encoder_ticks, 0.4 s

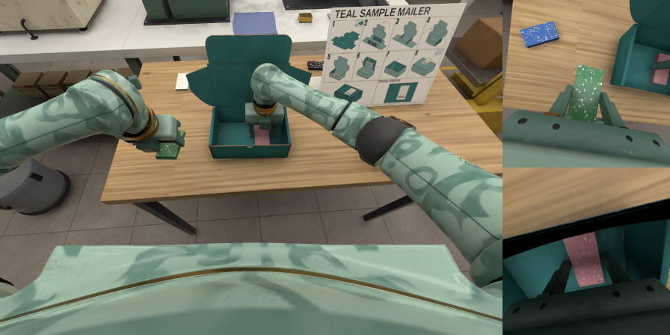R joints 64 7 -70 64 90 -108 85, 526 -39 869, 0 1 -100, 2 -100 -1, 61. L joints 59 53 -64 134 92 -117 111, 406 210 989, 34 0 -94, 0 -100 0, 49. Torso joints 371. Base. Head 0 62. Camera 119 0 1388, 47 0 -88, 0 -100 0
2779,2124,1255,2774,3072,818,3016,61,2722,2653,1319,3570,3092,716,3308,49,371,0,0,2048,2047,2753

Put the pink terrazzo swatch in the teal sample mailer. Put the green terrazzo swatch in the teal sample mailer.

2784,2126,1257,2780,3081,809,3024,61,2722,2655,1320,3573,3093,716,3308,43,371,0,0,2048,2045,2752
